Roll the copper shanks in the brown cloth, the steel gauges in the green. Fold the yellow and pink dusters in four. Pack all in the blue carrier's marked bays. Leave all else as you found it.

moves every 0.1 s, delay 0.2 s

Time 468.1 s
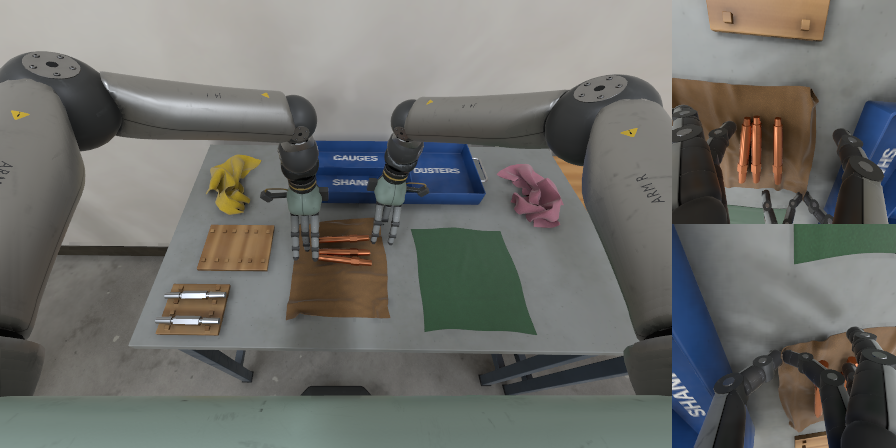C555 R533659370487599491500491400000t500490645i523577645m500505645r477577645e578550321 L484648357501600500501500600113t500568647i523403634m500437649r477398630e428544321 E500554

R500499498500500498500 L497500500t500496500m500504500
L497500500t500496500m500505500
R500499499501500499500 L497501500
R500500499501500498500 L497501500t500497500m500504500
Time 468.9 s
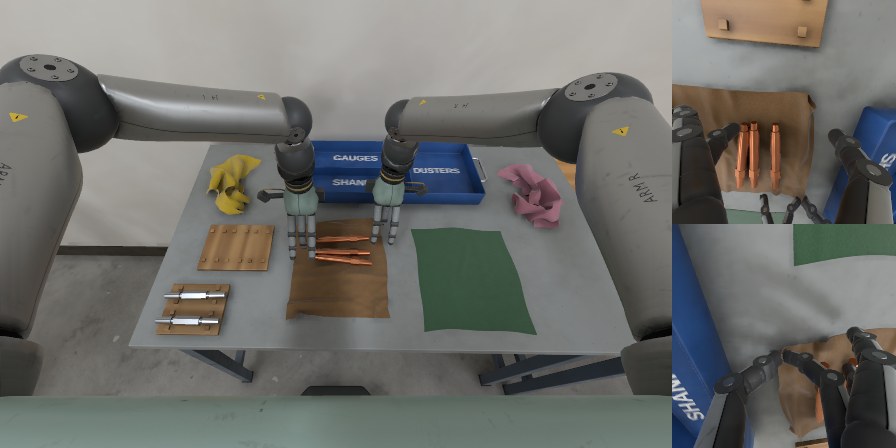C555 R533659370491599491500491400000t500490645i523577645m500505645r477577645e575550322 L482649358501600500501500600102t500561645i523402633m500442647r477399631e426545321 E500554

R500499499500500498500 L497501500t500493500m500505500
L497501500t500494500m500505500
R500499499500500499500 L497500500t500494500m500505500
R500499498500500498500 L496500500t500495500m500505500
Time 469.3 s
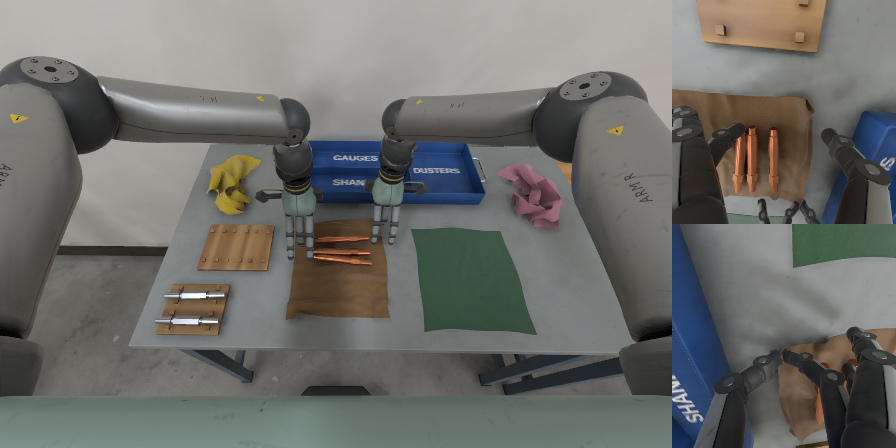C555 R533659370494599491500491400000t500490645i523577645m500505645r477577645e574549322 L481650358500600500501500600087t500553645i523402633m500448647r477399631e426545321 E500554

R500499498 L497501500t500499500m500505500
R500499499501500499500 L497501500t500499500m500505500
R500500499500500498500 L497501500t500497500m500505500
L498501501t500494500m500505500
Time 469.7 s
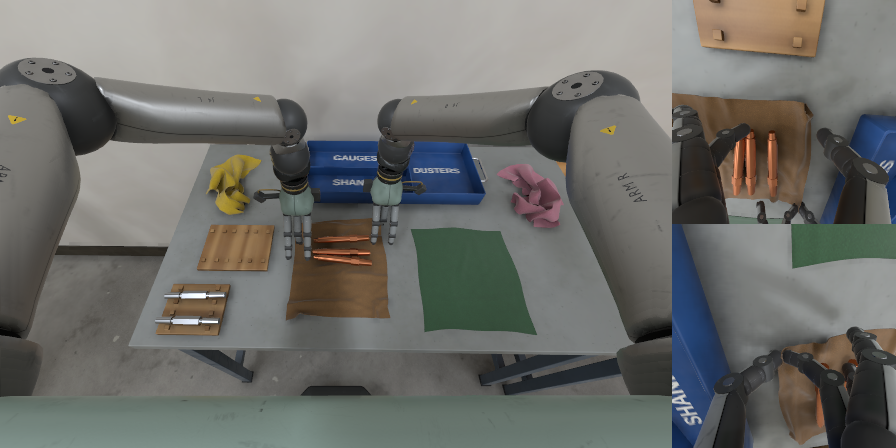C555 R533659370496600491500491400000t500490645i523577645m500505645r477577645e572549322 L479651359500600500501500600077t500548645i523402633m500454647r477399631e425546321 E500554

R500499498500500499500 L497501500t500496500m500505500
R501499498501500499500 L498500500t500494500m500505500
R500499499500500499500 L498500499m500505500
R500499499500500499500 L498500499t500496500m500505500
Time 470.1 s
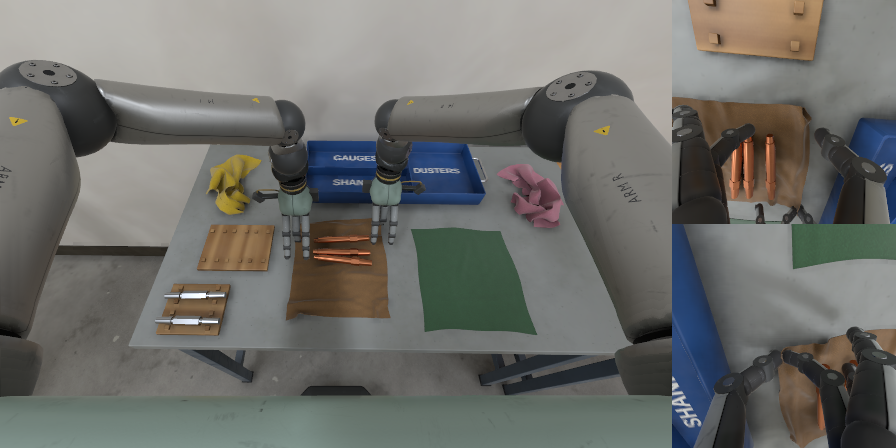C555 R533659370498600491499491400000t500490645i523577645m500505645r477577645e571549322 L478652360500600500501500600067t500545645i523402633m500459647r477399631e425546321 E500554

R500499498500500499500 L498500500t500495500m500505500
R500499498500500499500 L499500500t500495500m500505500
L499500499t500494500m500505500
Lt500495500m500505500
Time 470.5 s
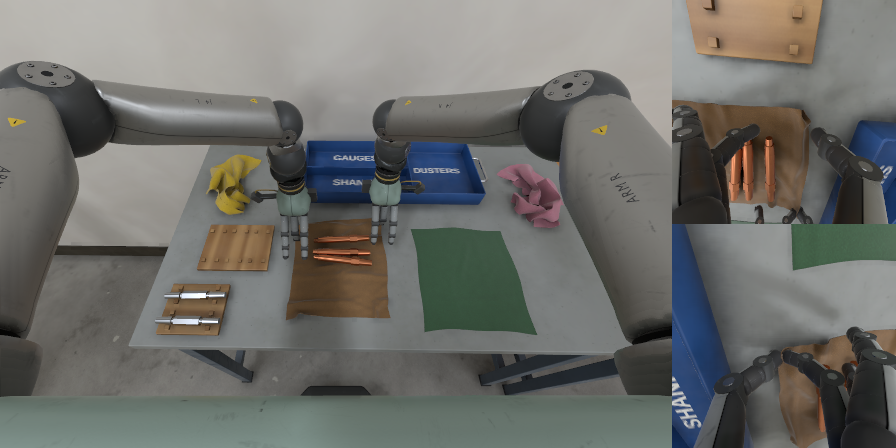C555 R533659370499600491499491400000t500490645i523577645m500505645r477577645e570549322 L477652360500600500501500600057t500540645i523402633m500465647r477399631e424546321 E500554

Lt500495500m500504500
Lt500495500m500503500
Lt500496499m500506499
Lt500490497i500498498m500515496r500501501
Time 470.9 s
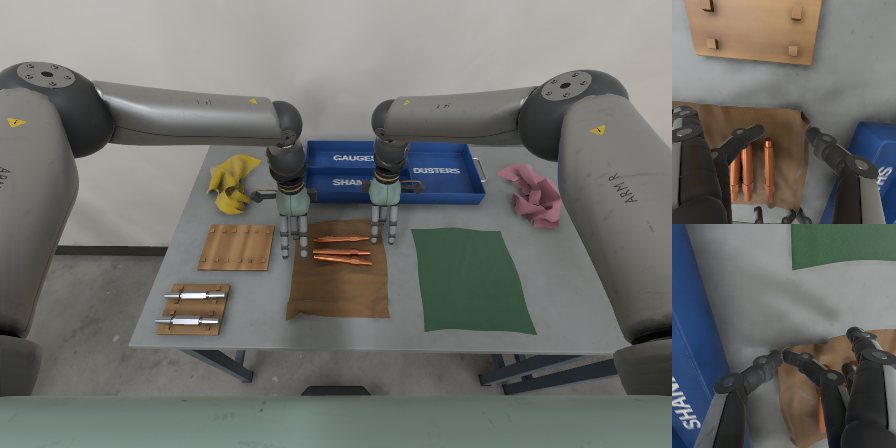C555 R533659370500600491499491400000t500490645i523577645m500505645r477577645e570549322 L477652360500600500501500600046t500534645i523402633m500470647r477399631e424546321 E500554

Lt500499500i500495496m500501500r500498498
L499500501t500500501m500498501
L496507510t500501501m500496502
L494514517m500498501
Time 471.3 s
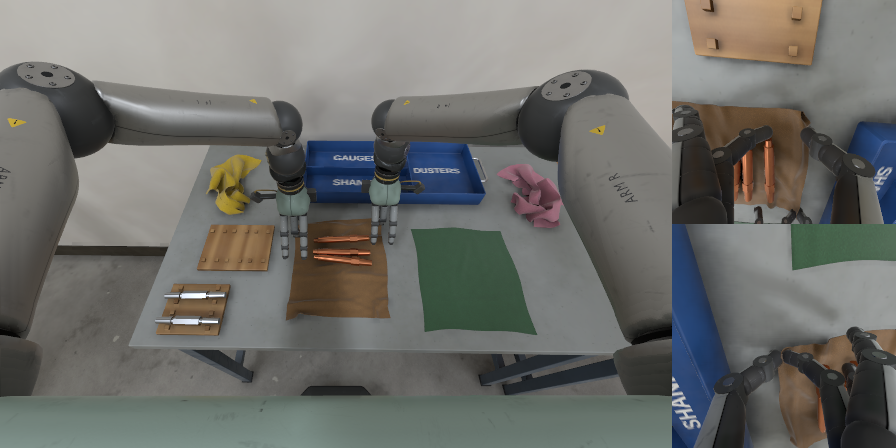C555 R533659370500600491499491400000t500490645i523577645m500505645r477577645e570549322 L477652360500600500501500600030t500528644i523403634m500480645r477400631e424546321 E500554

L495514515t500498500m500502500r500498498
L497510507t500495499i500501500m500507498r500499499
L499507501t500499500i500499499m500500499r500498498e507503501
L500506499t500499500i500498498m500498500r500496497
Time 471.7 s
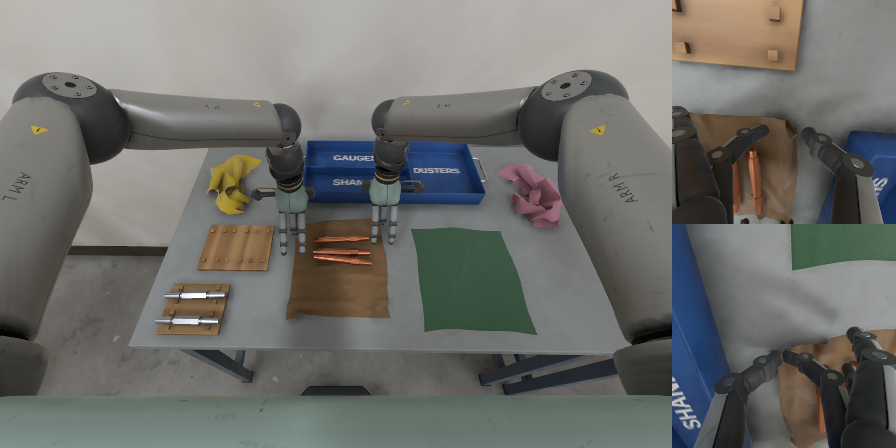C555 R533659370500600491499491400000t500490645i523577645m500505645r477577645e570549322 L475657366500600500501500600036t500529645i523399630m500475647r477400631e427550322 E500554

L500505499i500497497m500496501
L500504499i500496496r500498498
L500502500r500499499
Li500497498
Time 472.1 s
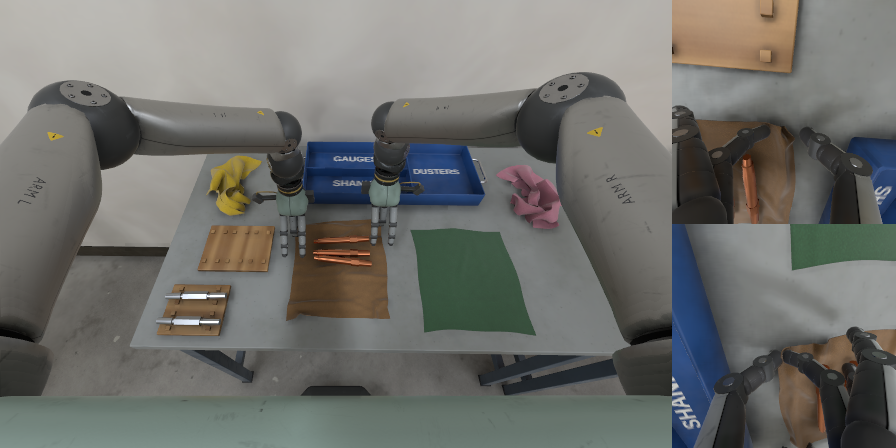C555 R533660370500600491499491400000t500490645i523577645m500505645r477577645e569550323 L475661367500600500501500600033t500527645i523400632m500476646r477398630e429552322 E500554

hold
Li500497497
Li500498498
Li500499499
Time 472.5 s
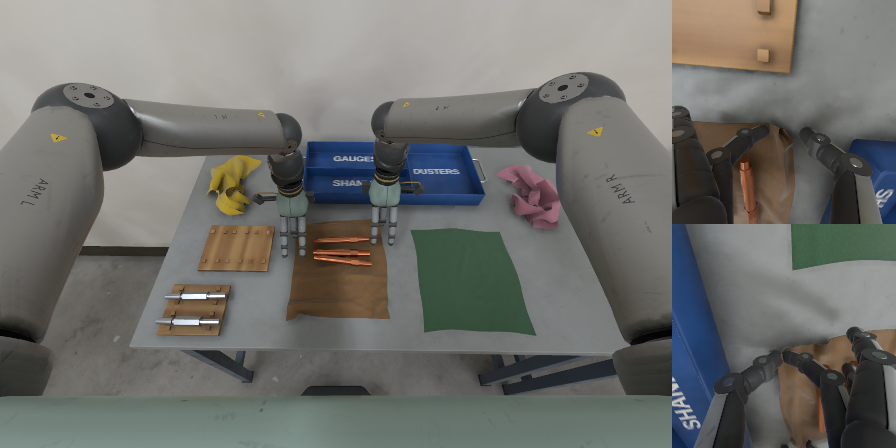C555 R533660370500600491499491400000t500490645i523577645m500505645r477577645e569550322 L475662367500600500501500600034t500527645i523399631m500475646r477397629e429552322 E500554

Lt500499500m500501500
Lt500498500m500503500
Lt500494498i500503503m500510497r500503503
Lt500498500i500500501m500501500r500501500
Lt500496499i500502501m500505499r500502501
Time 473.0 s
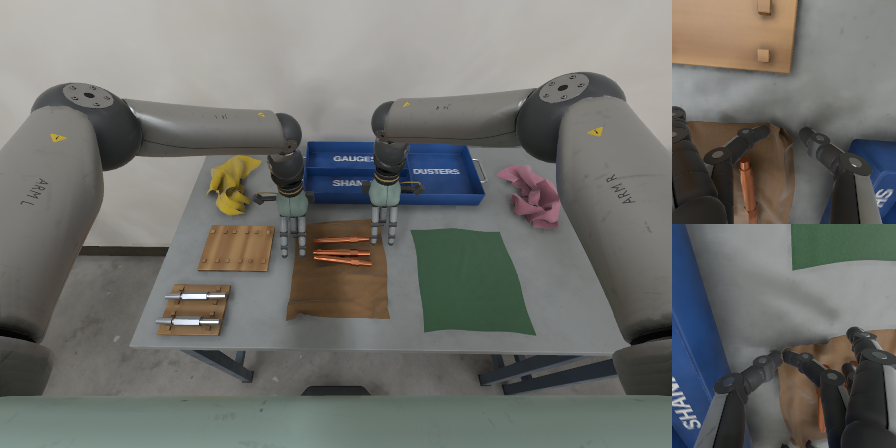C555 R533660370500600491499491400000t500490645i523577645m500505645r477577645e569550322 L475662367500600500501500600031t500526645i523397629m500477646r477397629e429552322 E500554

Lt500501501i500499499m500498502r500499499
Lt500500501m500500501
Lt500495499i500498499m500508498r500497498
L500500498t500500501i500497497m500501500r500497497
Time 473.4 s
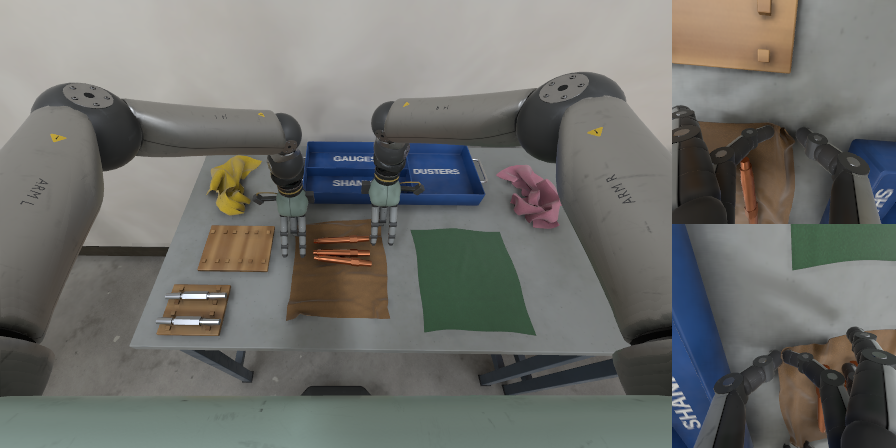C555 R533660370500600491499491400000t500490645i523577645m500505645r477577645e569550322 L475662367500600500501500600025t500523644i523401632m500481646r477401633e429552322 E500554

Lt500497500i500498498
Lt500497499i500499499m500503499r500499499
Lt500499500i500499499m500500501r500499499
Lt500497501
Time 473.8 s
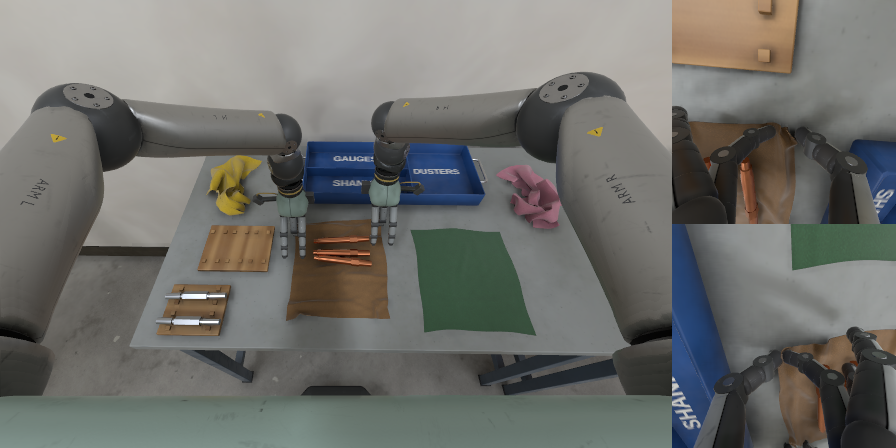C555 R533660370500600491499491400000t500490645i523577645m500505645r477577645e569550322 L475662367500600500501500600020t500521645i523398630m500483646r477398630e429553322 E500554

Lt500497499i500501501m500504499r500501501
Lt500500501i500499500m500500501r500499500
Lt500498500m500501500
L500499498t500497499i500501500m500504499r500501500
Lt500491497i500503503m500513495r500503503
Lt500486495i500506505m500520491r500505504
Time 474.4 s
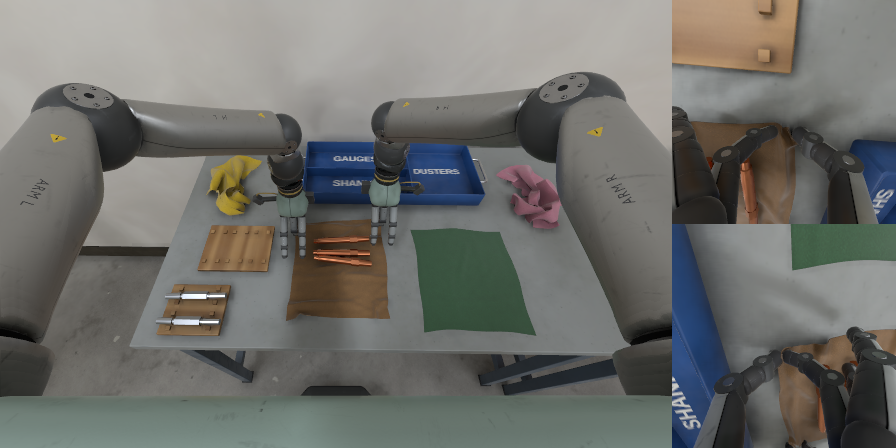C555 R533660370500600491499491400000t500490645i523577645m500505645r477577645e569550322 L475662367500600500501500600015t500519645i523398629m500486646r477398630e429553322 E500554

Lt500487495i500506505m500517492r500506505
Lt500490496i500507505m500512495r500507505
Lt500491497i500506505r500506505
Li500505504r500506504
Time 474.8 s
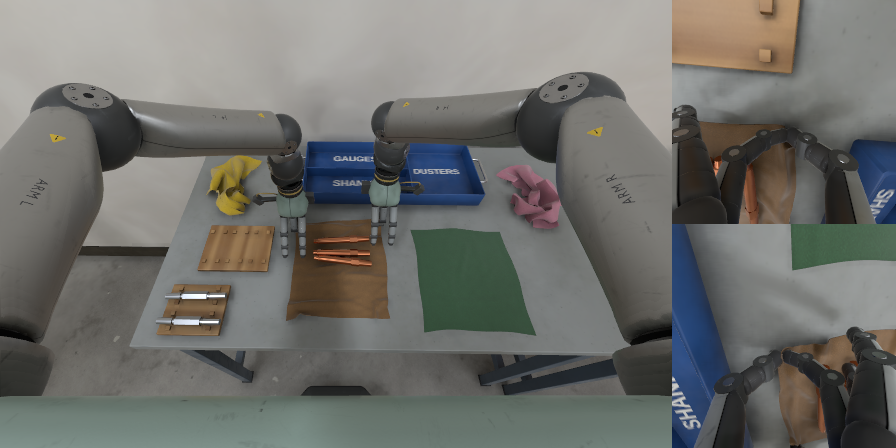C555 R533660370500600491499491400000t500490645i523577645m500505645r477577645e569550322 L475662366500600500501500600000t500510642i523404635m500498641r477404635e429552322 E500554

Lt500490496i500506504m500511495r500506504
Lt500490496i500503502m500512495
L500499498t500490496i500501500m500512494r500504502
Lm500513494
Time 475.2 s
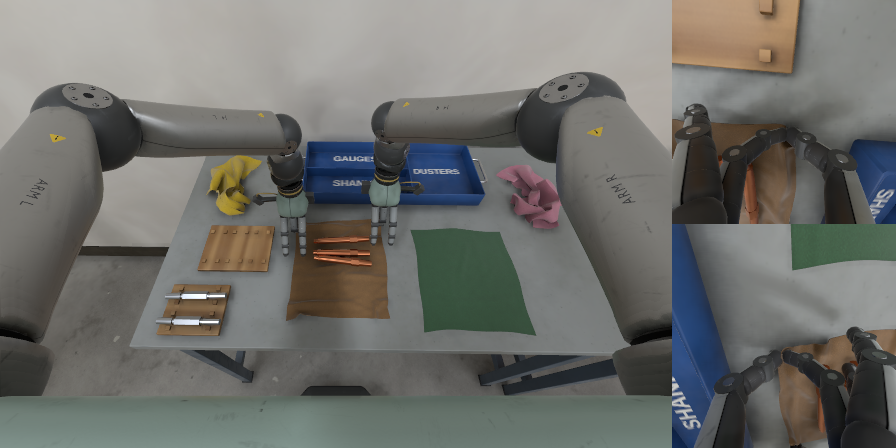C555 R533660370500600491499491400000t500490645i523577645m500505645r477577645e569550322 L475662366500600500501500600000t500510643i523413641m500497642r477412640e429552322 E500554

Lt500489495r500503501
Lr500504502
Lr500505502
Lm500514493r500505502
Lr500504502
Li500495497m500513493r500502501
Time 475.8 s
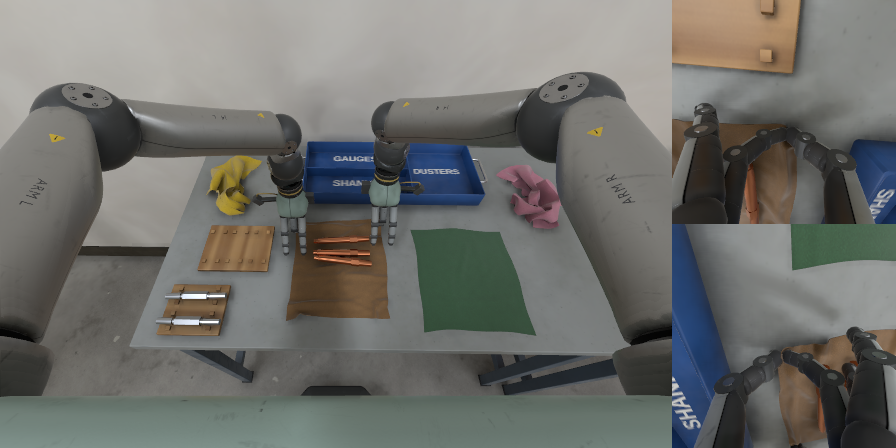C555 R533660370500600491499491400000t500490645i523577645m500505645r477577645e569550322 L475662366500600500501500600000t500510643i523416643m500498643r477418643e428552322 E500554

Lt500492497i500492495m500509496r500495498
Lt500499500i500487491m500498501r500485491
L501498498t500504501i500485488m500490503r500482489
Lt500504501i500489491m500491503r500484490
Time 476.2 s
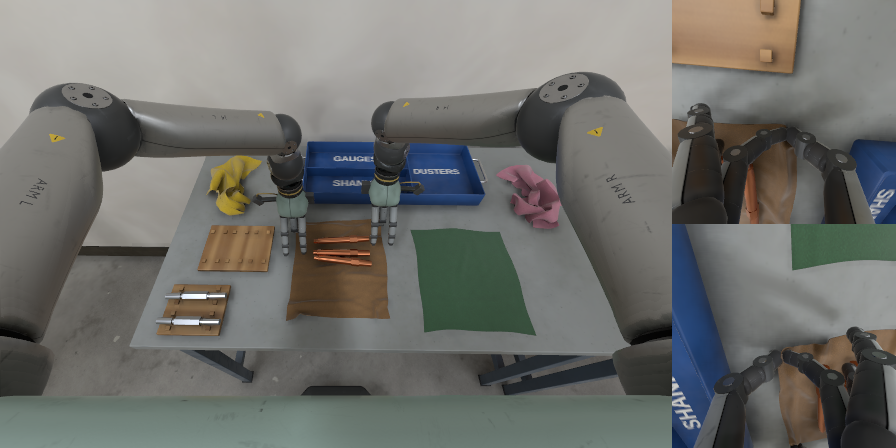C555 R533660370500600491499491400000t500490645i523577645m500505645r477577645e569550322 L475662366500600500501500600000t500510643i523411640m500497643r477419644e428552322 E500554

L501497498t500506501i500493494m500490502r500488491
L501497497t500503501i500493494m500495501
L501497497t500505501i500496496m500494501
L501498497t500503500i500497497m500498500r500497497
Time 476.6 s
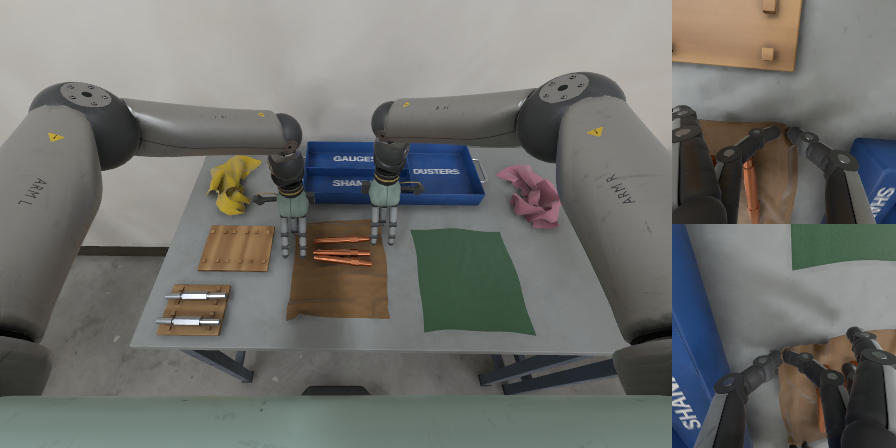C555 R533660370500600491499491400000t500490645i523577645m500505645r477577645e569550322 L475662366500600500501500600010t500514644i523401633m500487646r477400632e428552322 E500554

L502497497t500505500m500495500
Lt500502500m500499500
L501497498t500504500m500496500r500496497
L501497497t500502500m500498500
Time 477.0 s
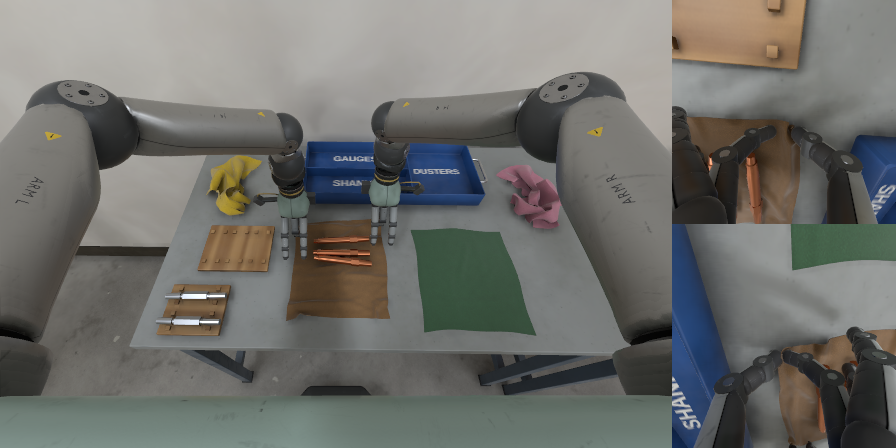C555 R533660370500600491499491400000t500490645i523577645m500505645r477577645e569550322 L476661365500600500501500600018t500518645i523398629m500483646r477400631e428552322 E500554

L501497497t500505500m500495500r500498498
Lt500502500m500498500
L501499498t500505500m500496500
Lt500507500m500494500
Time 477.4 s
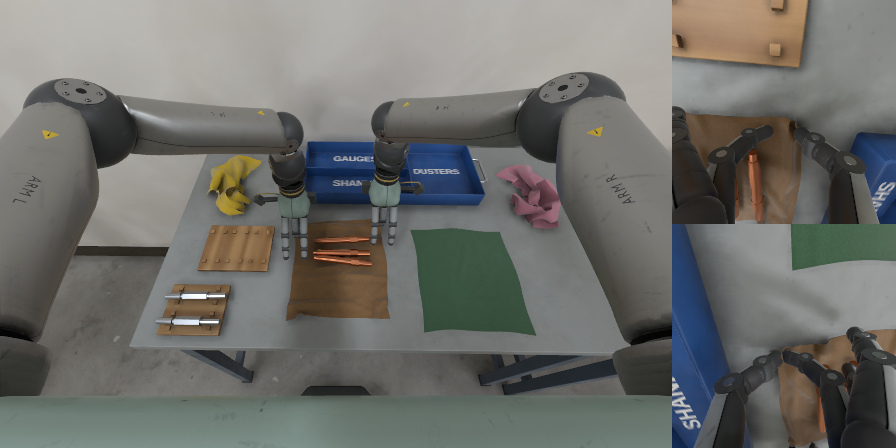C555 R533660370500600491499491400000t500490645i523577645m500505645r477577645e569550322 L476660365500600500501500600025t500522645i523397629m500479646r477397629e428551322 E500554

Lm500494500
hold
hold
Lm500499500
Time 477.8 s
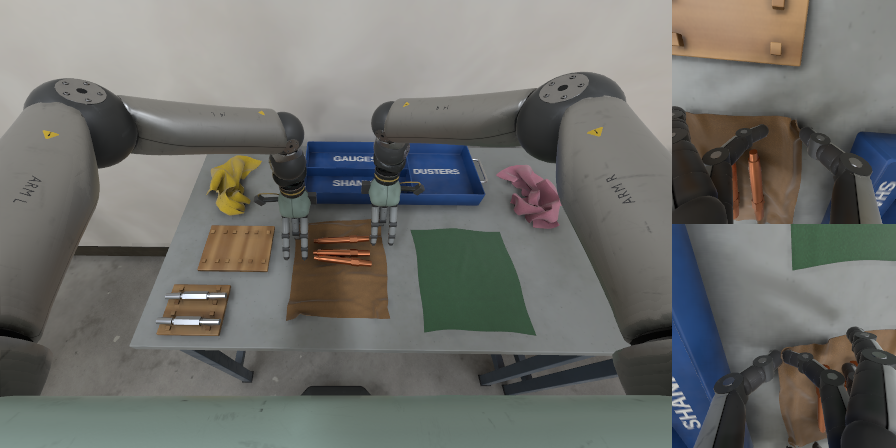C555 R533660370500600491499491400000t500490645i523577645m500505645r477577645e569550322 L477660364500600500501500600036t500528645i523397629m500474646r477397629e428551322 E500554

Lt500501500
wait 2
L502500498t500498500m500502500
L504501496t500495499i500502502m500507499r500502502
L504501496t500497500i500499500m500503500r500499500
L503501497t500496499i500500501m500505499r500501500
L502501497499499500500t500491498i500503503m500511497r500503502
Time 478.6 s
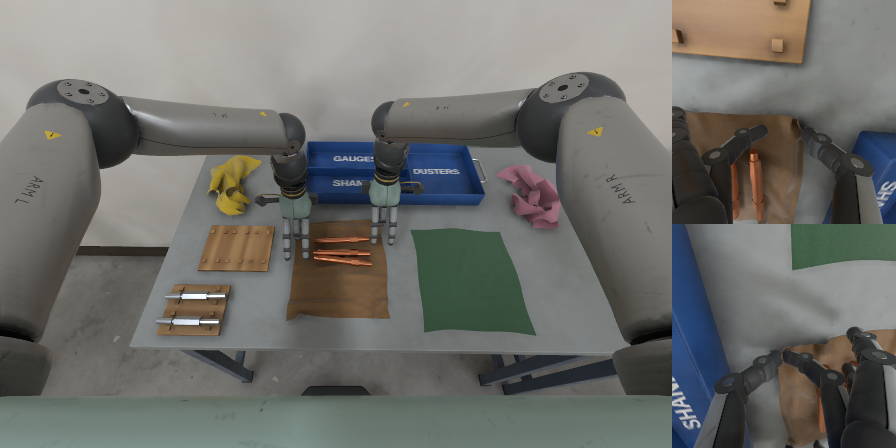C555 R533660370500600491499491400000t500490645i523577645m500505645r477577645e569550322 L478661364500600500501500600036t500528645i523398629m500474646r477398629e429551322 E500554

L501500498t500499500i500501500m500499500r500499499
L500499499500500500500i500499499m500496501
Lr500494494
Lr500496496
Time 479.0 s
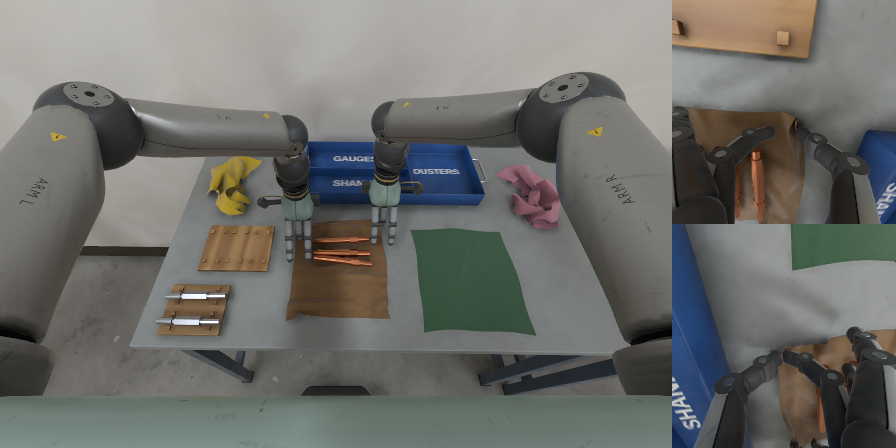C555 R533660370500600491499491400000t500490645i523577645m500505645r477577645e569550322 L478661363500600499500501600022t500522644i523399631m500482645r477402634e429552322 E500554

hold
L500500499r500498498
L500501499
L500502498
L499503498501501500500
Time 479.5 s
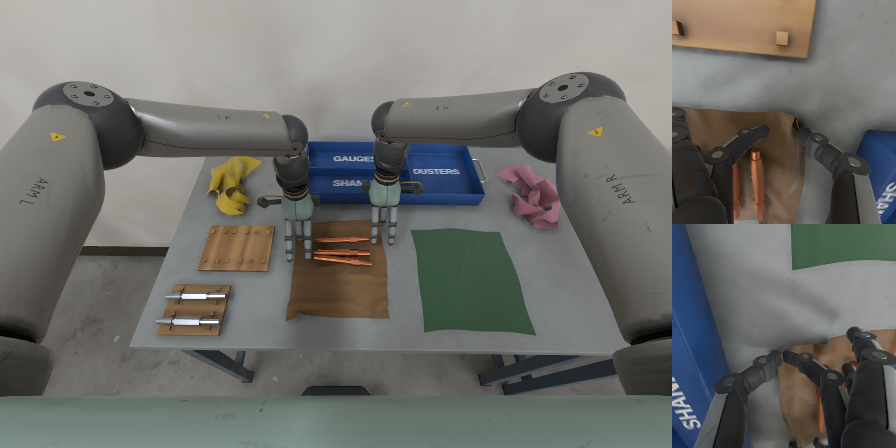C555 R533660370500600491499491400000t500490645i523577645m500505645r477577645e569550322 L478661363500600499500501600031t500525645i523397629m500476646r477401632e429552322 E500554

L499503499
L500502499r500497498
hold
Lt500501501m500500501r500496496
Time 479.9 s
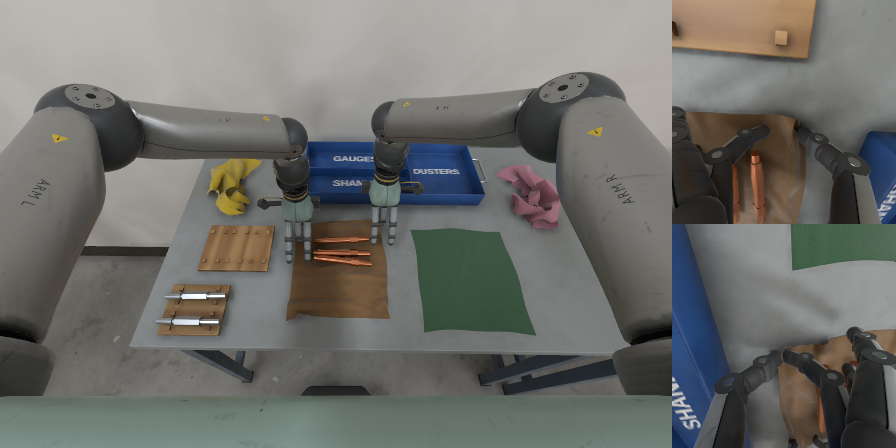C555 R533660370500600491499491400000t500490645i523577645m500505645r477577645e569550322 L478662363500600500501500600031t500525645i523397629m500476646r477401632e429553322 E500554

Lr500498498
hold
Lt500500501
L500502498t500498500m500502500
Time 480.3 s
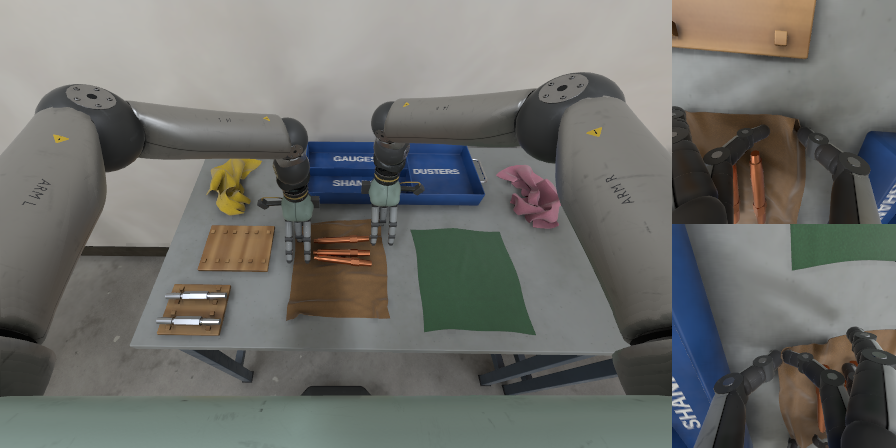C555 R533660370500600491499491400000t500490645i523577645m500505645r477577645e569550323 L478662364500600500501500600031t500525645i523397629m500476646r477398629e429553322 E500554

Lt500493498i500503503m500511497r500503503
Lt500488496i500506505m500518494r500506505
Li500506505m500515495r500506505
Lt500492498i500506505m500507498r500506505
L500500497t500506503i500495496m500489505r500495496
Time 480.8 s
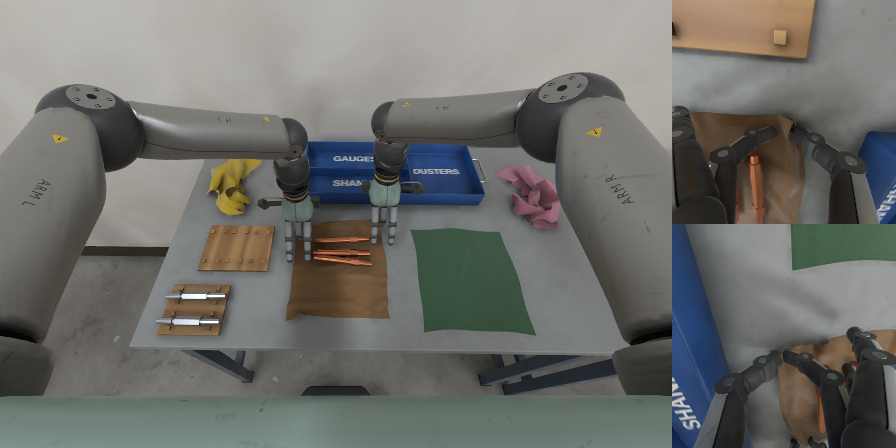C555 R533660370500600491499491400000t500490645i523577645m500505645r477577645e569550322 L478663363500600500501500600012t500518643i523401632m500488643r477401633e429553322 E500554

Lt500507503m500490505
Lt500507504
L500501498t500506503m500496502
Lt500501502m500499502
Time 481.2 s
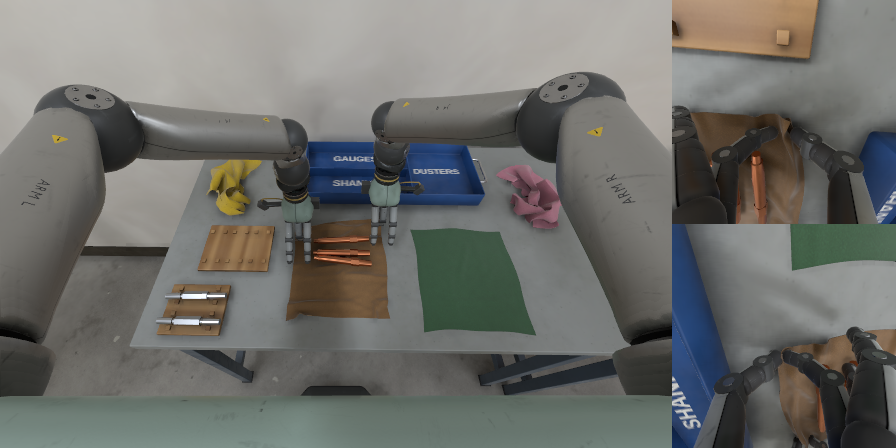C555 R533660370500600491499491400000t500490645i523577645m500505645r477577645e569550323 L478663363500600500501500600014t500517644i523399630m500485645r477399631e429553322 E500554

Lt500498500m500505499
Lt500492497i500503503m500513495r500503503
Lt500489496i500507506m500516494r500507506
Lt500501501i500501500m500495502r500501500
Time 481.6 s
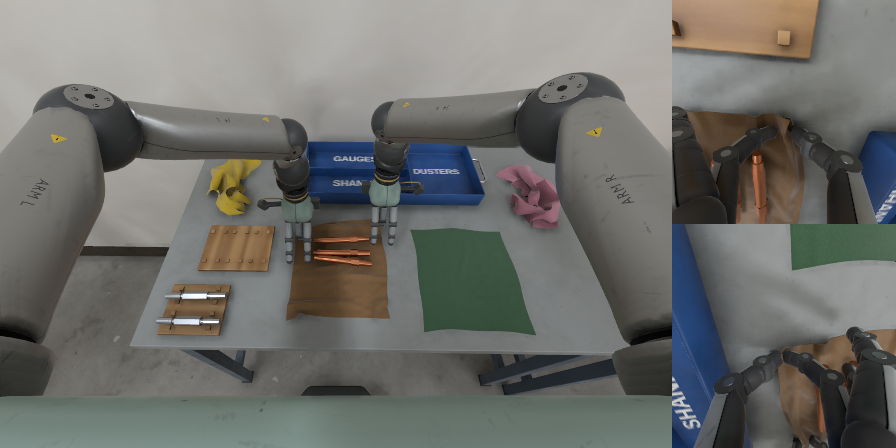C555 R533660370500600491499491400000t500490645i523577645m500505645r477577645e569550323 L478662363500600501501499600013t500517644i523398629m500487646r477398630e429553322 E500554

Li500497497m500492504r500497497
L500500497t500504503m500491504r500496496
Lm500495502
Lt500503502i500499499m500496502
